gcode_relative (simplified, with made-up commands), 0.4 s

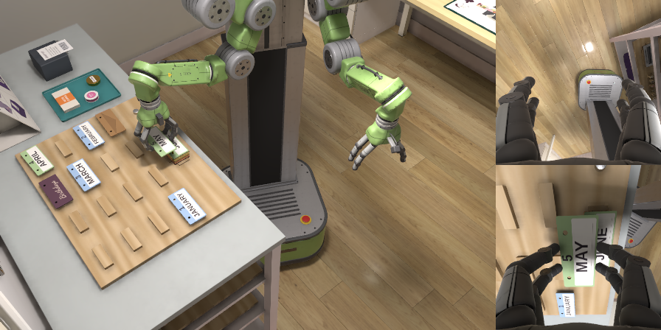R 172 -400 95, 1 -1 -100, -43 90 -1, 54, tips 18 -35 147, 18 35 146, -18 35 146, -18 -35 146. L 394 235 98, 0 0 -100, 0 -100 0, 126, tips 18 74 147, 18 -74 147, -18 -74 147, -18 74 147. Base. Camera 1338 -324 1285, -64 11 -76, 20 98 -2

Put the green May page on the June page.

T1 G91 G1 X-17.9 Y30.9 Z-1.6 A-0.1 B0.0 C0.7 S49.9
T2 G91 G1 X-0.2 Y0.8 Z-0.1
